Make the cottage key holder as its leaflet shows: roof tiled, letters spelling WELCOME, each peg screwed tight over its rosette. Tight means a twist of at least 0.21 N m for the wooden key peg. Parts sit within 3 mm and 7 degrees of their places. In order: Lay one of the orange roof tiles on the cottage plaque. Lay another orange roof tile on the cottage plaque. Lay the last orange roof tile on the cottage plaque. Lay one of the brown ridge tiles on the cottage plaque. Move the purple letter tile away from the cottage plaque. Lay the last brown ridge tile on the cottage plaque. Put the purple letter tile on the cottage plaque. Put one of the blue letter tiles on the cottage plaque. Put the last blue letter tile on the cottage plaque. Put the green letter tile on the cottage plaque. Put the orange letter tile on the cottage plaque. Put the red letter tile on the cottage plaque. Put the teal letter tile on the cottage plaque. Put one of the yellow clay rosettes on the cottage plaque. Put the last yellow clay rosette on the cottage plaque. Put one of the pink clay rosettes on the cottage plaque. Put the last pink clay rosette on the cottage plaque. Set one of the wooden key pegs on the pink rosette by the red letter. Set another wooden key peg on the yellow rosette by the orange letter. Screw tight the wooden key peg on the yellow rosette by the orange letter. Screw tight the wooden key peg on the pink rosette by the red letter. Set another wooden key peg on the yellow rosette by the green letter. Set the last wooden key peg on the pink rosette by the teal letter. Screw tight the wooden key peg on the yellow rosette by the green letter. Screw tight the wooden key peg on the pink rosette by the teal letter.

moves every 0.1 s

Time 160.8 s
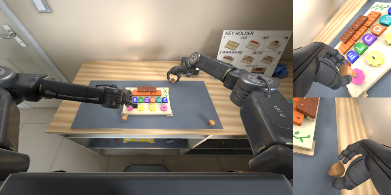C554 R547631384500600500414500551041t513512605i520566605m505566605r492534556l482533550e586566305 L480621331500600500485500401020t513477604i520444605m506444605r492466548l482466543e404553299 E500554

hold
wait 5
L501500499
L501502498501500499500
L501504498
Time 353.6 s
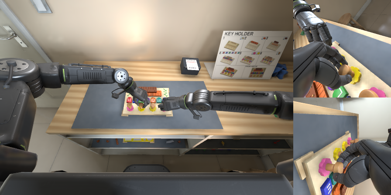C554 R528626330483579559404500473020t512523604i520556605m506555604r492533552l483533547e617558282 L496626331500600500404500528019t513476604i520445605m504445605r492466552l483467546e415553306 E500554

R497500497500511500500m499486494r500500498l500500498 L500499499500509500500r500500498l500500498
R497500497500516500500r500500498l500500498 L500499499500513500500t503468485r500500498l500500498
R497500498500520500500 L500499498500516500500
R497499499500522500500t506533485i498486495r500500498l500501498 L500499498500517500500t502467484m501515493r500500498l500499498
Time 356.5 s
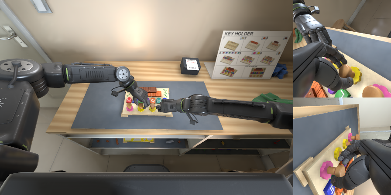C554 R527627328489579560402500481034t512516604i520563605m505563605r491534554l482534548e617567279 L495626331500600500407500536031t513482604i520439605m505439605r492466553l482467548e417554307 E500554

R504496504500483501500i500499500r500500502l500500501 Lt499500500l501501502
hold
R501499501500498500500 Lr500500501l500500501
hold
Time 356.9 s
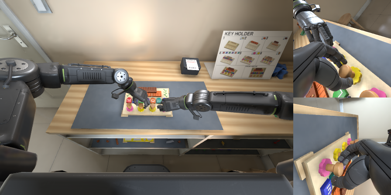C554 R527626329482579559404500471033t512517604i520562605m505562605r491534555l481534549e617558282 L495626331500600500404500528030t513482604i520439605m505439605r492466555l482467550e415553306 E500554

hold
L499499499
R499499498
hold
hold
L499499499
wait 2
Rt500499500l501499501 Li500501500m500501500
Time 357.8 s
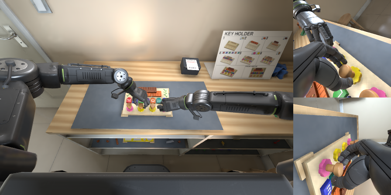C554 R527626329482579559404500471033t512517604i520562605m505562605r491534555l481534549e617558282 L495625331500600500404500528030t513482604i520439605m505439605r492466555l482467550e414553306 E500554

Rt500505500i500495500m500495500 Lt500494500i500506500m500506500
R499500499500502499500t500510500i500489500m500489500 Lt500490500i500508500
Rt500511500 Lt500493500i500505500m500506500
Rt501503500i500499500m500499500 Lt500500499i499501500m500502499
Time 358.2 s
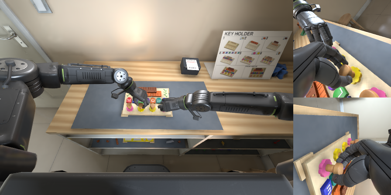C554 R527626329483579559404500473022t512521605i520556606m505555606r491534555l482533550e617559282 L495625331500600500404500528022t513478605i521444606m505443606r492466555l482467550e414553306 E500554

Rt502516495i499495498m500496497r500500498l500500498 L500500499t501487496i498507498m500508497r500500499l500500499
R500500500t504528488i498488495m499489494 Lt503474490i498513495m499514494r500500498l500500498
Rt504532485i498484494m499486493r500500497l501500498 Lt504467485i498517493m499517492l501500498
Rt504532485i498482494m499484493l501500498 Lt504467485r500500498l501499498
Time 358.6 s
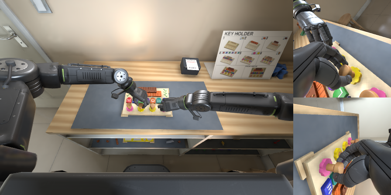C554 R528626329484579559404500473019t512524604i520556605m505556604r491533553l482533548e617559282 L495625331500600500404500528019t513477604i521446605m505445605r492466553l482467548e414553306 E500554

R498500498501505500500r500500498 L500499499500502500500i497516494m500517492r500500498l501499498
R498500498501510500500t504531486m500484493r500500498l500500498 L500499499500505500500r500500498
R497500498500515500500i496483494r500500498l500500498 L500499499500508500500t504467484r500500498l500500498
R497499499500518500500 L500500498500511500500
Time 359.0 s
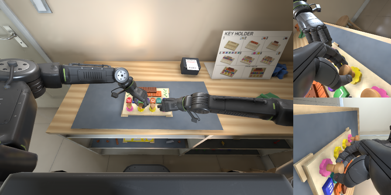C554 R527626329490579560401501483019t510523604i521554605m506555604r492533551l482533545e618564279 L495625331500600500406500533019t514477604i520445605m506445605r492466551l482466545e415554306 E500554

R497499499500519501500t506533485r500500498l500501498 L500500498500512500500i498517494r500500498l500500498
R498499499501520501500 L499499498500513500500
R498498500501520501500 L499500498500513500500t501467485m499516493r500500498
R498498500501520500500t510534484r500501499l500501499 L499500498500513500500
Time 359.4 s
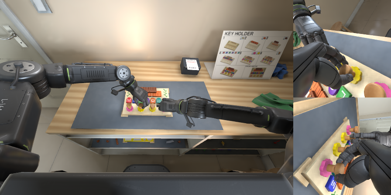C554 R527626329503579561400500505019t508523604i520554605m506555604r492533549l482534544e617572277 L495625331500600500411500546018t516476604i521445605m505446605r492466549l482466544e417555307 E500554

R498498500501521500500 L499500498500513500500
R498497500501521500500 L499500498500513500500t498467485m500515493r500499499l500499499
R498497500501521500500 L499500498500513500500e510502504
R498497500501520500500t512533484r500501499 L499500497500512500500
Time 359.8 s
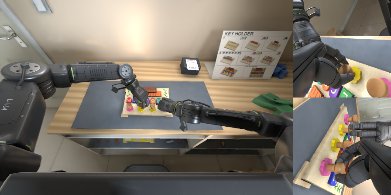C554 R527626329517579559404500527018t508524604i521554605m506555604r492534548l482535543e614579277 L495625331500600500418500558018t518476604i521446605m505446605r492465548l482465543e420557307 E500554

R498497499501514500500 L499500497500509500500
R498497498501508500500 Lt495468485r499499499l500499500
Rt514533484r500501499 L499500498
hold
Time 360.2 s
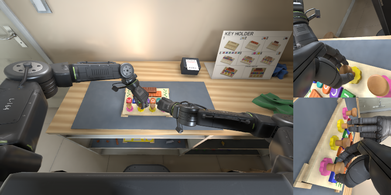C554 R527627329522579558406500535018t508524604i521554605m506555604r492536547l482535543e611582277 L495625330500600500422500562017t518476604i521446605m505446605r491464547l482465543e421557308 E500554

Lt493468485
hold
R499498497500500500500t508518494i498492497m499492497 L499500498500500500500t496483494i498508497m500508497
R499499498500498500500t499500500i500499500m500499500 L499499499500498500500t501500500i500501500m500501500
R500499498500496500500t500499500i500501500m500501500 L499499499500497500500t500501500i500499500m500499500
R500499498500495500500t500499500i500501500m500502500 L499499499501496500500t500501500i500498500m500498500
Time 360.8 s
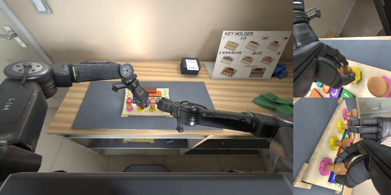C554 R527626329521579558406500533022t507522604i521556605m506557605r492536547l482535543e611582278 L495625330500600500420500561021t519478604i521444605m505444606r491464547l482464543e421557308 E500554

R500499498500493500500t501499500i499502500m500502500 L499500499501496500500t499501500i500498500m500498500
R500500498500491500500t501498500i499502500m500502500 L499500499500495500500t499502500i500497500m500498500
R501500498500484500500t503493500i499506500m500506500r500500502l500500501 L500500499500490500500t497505500i500496500m500495500r500502502l500502502
R502500498500473500500t505493500i499506500m500505500r500499503l500498504 L500500499500483500500t496504500i499497500m501496500r501503503l500501502
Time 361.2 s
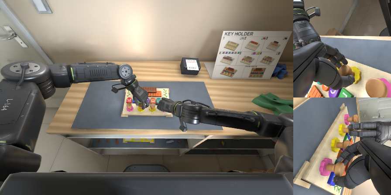C554 R527627329513578561402501521031t509517604i520560605m506561605r492536548l482535544e614579277 L495626331500600500416500554028t517481604i521441605m505440605r491465548l482466544e420557308 E500554

R503499497499464500500t504496500i500503500m499502500r500499506 L500499499500478500500t496502500m501498500r500501505l501502504e489492496
R503498498499460500500t502500501r500499505l500499502 L500499499500476500500t497500500r500500503
R503497500499462501500l500500501e503441521 L499499499500477500500r500501503l500500501
R503496502500474502500t500501500m500500501l501500501 L499499499500483499500t499500500r500500502l500500501
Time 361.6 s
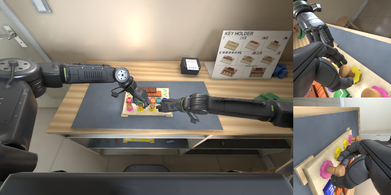C554 R527626328487579560403501477034t512516605i520562605m505562605r492534553l482533547e617566279 L495625331500600500405500531030t513482604i520440605m506439606r492467553l482467547e415554306 E500554

R503496504r500500502 Lt499500500r500500502l500500501
R502498502l500500501
Rl500500501 Lr500500502l500500501
Rl500500501 Ll500500501
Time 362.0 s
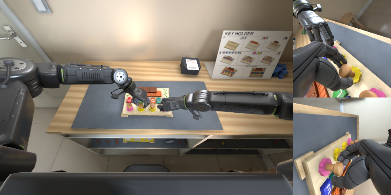C554 R527626329482579559404500471033t512516604i520562605m505562606r492534555l482533548e617558282 L495625331501600500403500526030t513482604i520440605m506439606r492467555l482467548e414553305 E500554

Rl500500501 Ll500500501
Rt500505500i499494500m500494500l500500502 L500500499500501501500t500495500i500505500m500506500l501500502
R500499498500502500500t500511500i499489500m500488500 L500500498500502501500t500490500
Rt500507500i500494500m500494500 L500500498500503501500t500493500i500505500m500506500
Rt501507498i500497499m500497498r500500499l500500499 Lt500500499i500501500m500502499
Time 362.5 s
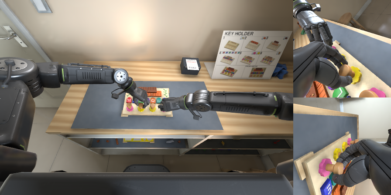C554 R528626329483579559404500472022t512521605i520557606m505556606r492534555l482533550e617559281 L495625331500600500404500527022t513478605i520443606m506443606r492467556l482467550e415553306 E500554

Rt503520493i498491496m499492495r500500498l501500498 Lt501488496i499507498m499508497r500499499l500500499
Rt504531486i497484493m499486492 Lt503474490i498513496m499514494r500500497l500500498
Ri498483494m499485493r500500498l501500498 Lt504466485i497517494m499517492
Rt505531487i498481494m500483493r500500498l501500498 Ll500500498
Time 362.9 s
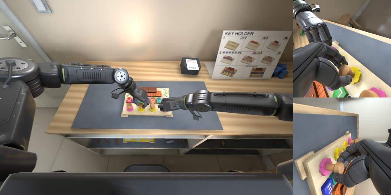C554 R528626329483579559404500473020t512524604i520557605m505556605r492534553l483533548e617559281 L495625330499600500404500528019t513477604i520445605m505445605r492466553l482467548e415553305 E500554

R499499497500503500500r500500498 L500499499500502500500t504467485i498517494m500517492r500500498l501500498
R498499497500508499500t505530486r500500498l500500498 L500499499500505500500r500500498
R498500497500513499500r500500498l500500498 L500500499500509500500r500500498l500500498
R498500497500518500500 L500500498500512500500
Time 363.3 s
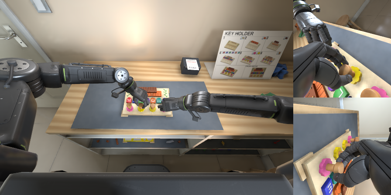C554 R527626329488579560402501479019t511523604i521556605m506555605r492534551l483533546e618563279 L495625330500600500405500532019t514477604i521446605m506445605r492467551l483467546e415553306 E500554

R498499497500520500500t506532486r499500498l500500498 L500500497500514500500r500500498l500500498
R498499498500521500500 L500500497500515500500
R498499498501522500500 L499500497500515500500
R498499499501522500500t509533485i497485494r500501498l500501499 L499500497500515500500t499467484r500499498l500499499
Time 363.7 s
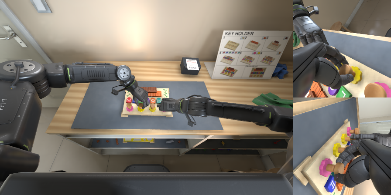C554 R527626329501579561400501501019t509523604i521554605m507555605r491534549l482533544e617572277 L496625331500600500412500547019t517477604i521446605m506446605r492467549l482467544e418556307 E500554

R498498499501522500500 L499500497500515500500e512503505
R498498499501522500500 L499500497500516500500
R499497499501519501500t512533484r500501499l500501500 L499500498500513500500
hold
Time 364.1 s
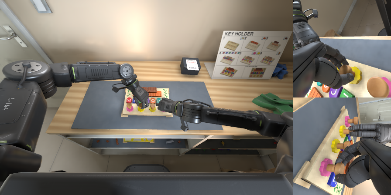C554 R527627329515579559403501523018t507523604i521553604m507555605r492535547l482534543e614579277 L496626330500600500420500560018t518476604i521446605m506446605r492466548l482466544e421557308 E500554

Lt495467485i497515494m499515493r500499499l500499499
Rt514532484r500501500l500501500
hold
R499497498
Rt512525490i497489496m498487494 Lt495475490i497512496m499511495r500499500
R499498498500499500500t504509498i499496499m499495498 Lt497491498i499504499m500504499
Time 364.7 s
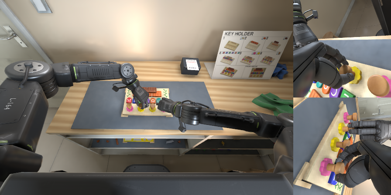C554 R527627329517579559404500528018t507524604i522553604m506556605r492536547l481535543e613580277 L495626330500600500422500562018t519476604i521446605m504446605r492465547l482465543e421557308 E500554

R500499498500497500500t500499500i500501500m500501500 L499500498500499500500t500501500i500499500m501500500r500501500
R500499498500495500500t500499500 L499500498500498500500t500501500i501499500m501499500r500501500
R500500499500494500500t500499500i500502500m501501500 L499500498500496500500t500501500i500498500m500498500
R500500499500492500500t500498500i500502500m501502500 L499500499500495500500t500501500i500498500m500498500
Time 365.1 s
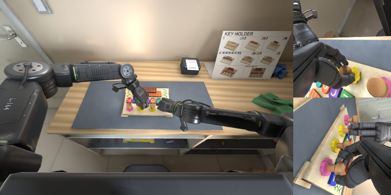C554 R527627329514579560402500522023t507521604i522556605m507558605r492536547l481535543e614579277 L495626330500600500420500560023t519479604i521444605m505444605r492465547l482465543e421557308 E500554

R500499499500489500500t501494500i499506500m500505500r500499501l500499501 L499499499501492500500t499504500i500495500m500495500r500500501l500501501
R501499499500481499500t504493500i499507500m499506500l500498502 L499499499501486500500t496504500i500496500m500495500r500500503
R502499498500472499500t505496500i498504500m498503500r500497503l501498505 L499499499501480500500t495503500i499497500m500497500r499499504l500502504
R503498498500466500500m499500500r500499505l500500503 L499499499500476499500t496500500r500501505l500501503e487491495
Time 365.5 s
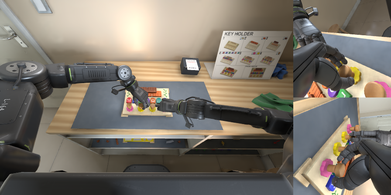C554 R527627329501579561400502499034t511515604i521562605m506563605r492534550l482533546e616574277 L495626330499600501412499547031t515483604i521440605m505439605r492465550l482467545e418556307 E500554

R503497499500464501500r500499505l500500502e503445519 L499499499500475499500r500501503l501502503
R503497502500474502500t501501501l500500501 L500499498500481499500t499499500r500500502l501500504
Rl500500501 Lt499500500r500500502
R502498502500495500500r500500502l500500501
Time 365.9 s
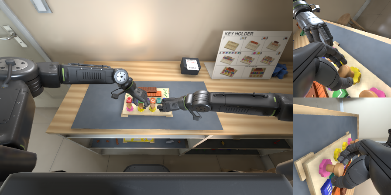C554 R527626329483579559404500472033t512516605i520562605m506562605r492534554l482534548e617560281 L495626330500600500404500529030t513482604i520440605m505439605r492466553l482467549e415552306 E500554

Rl501499502 L500499499500499500500r500500502l500500501
hold
Lr500500501
hold
R499500499500501500500t501506500i500496501m499495500 Lt500495500i500505500m500505500
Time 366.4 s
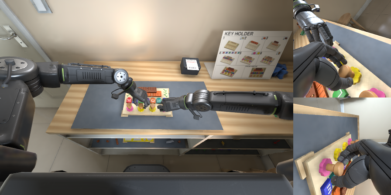C554 R528626329483579559404501471032t512517605i520561605m506562605r492534555l482533550e617558282 L495626330500600500404500528030t513482604i520440605m505439605r492466555l482467550e415552306 E500554

R499500499500502501500t501512500i500491501m499489500 Lt500490500i500510500m500511500
Rt500504499i500494500m500494500 Lt500492498i499503499m500503499r500500499
R499499498t501510497i499496498m500496498r500500499 Lt501482494i499507497m500507496r500500498l500500498
Rt502523491i498491496m500491495r500500498l500500498 Lt503470487i498512495m499513493r500500497
